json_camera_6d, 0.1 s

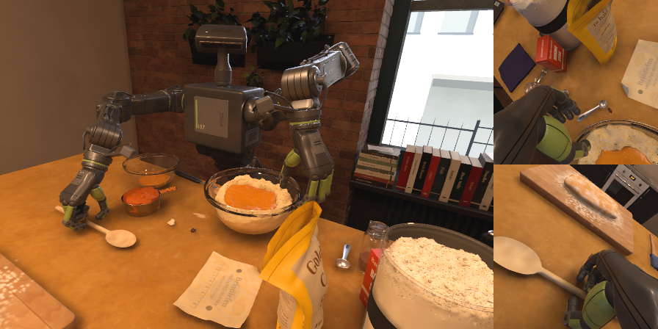R -379 148 690, 8 93 35, -50 34 -80, 15, tips 17 26 107, 17 68 108, 6 43 75, -10 40 66, -22 39 60. L 98 60 598, -28 74 61, -56 -64 53, 42, tips 15 -18 124, 21 -75 125, 4 -75 125, -12 -76 122, -27 -78 110. Camera 410, 4 -93 -36
{"right": {"position": [-0.379, 0.148, 0.690], "rotation": [0.865, 0.113, -0.488, -0.495, 0.342, -0.799], "gripper": 0.015, "thumb": [0.017, 0.026, 0.107], "index": [0.017, 0.068, 0.108], "middle": [0.006, 0.043, 0.075], "ring": [-0.010, 0.040, 0.066], "little": [-0.022, 0.039, 0.060]}, "left": {"position": [0.098, 0.060, 0.598], "rotation": [-0.780, 0.193, -0.595, -0.560, -0.640, 0.526], "gripper": 0.042, "thumb": [0.015, -0.018, 0.124], "index": [0.021, -0.075, 0.125], "middle": [0.004, -0.075, 0.125], "ring": [-0.012, -0.076, 0.122], "little": [-0.027, -0.078, 0.110]}}

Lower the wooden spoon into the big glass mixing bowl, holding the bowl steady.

{"right": {"position": [-0.379, 0.157, 0.693], "rotation": [0.865, 0.112, -0.489, -0.496, 0.341, -0.799], "gripper": 0.011, "thumb": [0.017, 0.029, 0.107], "index": [0.017, 0.065, 0.108], "middle": [0.006, 0.043, 0.075], "ring": [-0.010, 0.040, 0.066], "little": [-0.021, 0.039, 0.060]}, "left": {"position": [0.098, 0.060, 0.598], "rotation": [-0.780, 0.193, -0.595, -0.559, -0.640, 0.526], "gripper": 0.042, "thumb": [0.015, -0.019, 0.125], "index": [0.021, -0.076, 0.125], "middle": [0.004, -0.075, 0.125], "ring": [-0.012, -0.076, 0.122], "little": [-0.027, -0.078, 0.110]}}
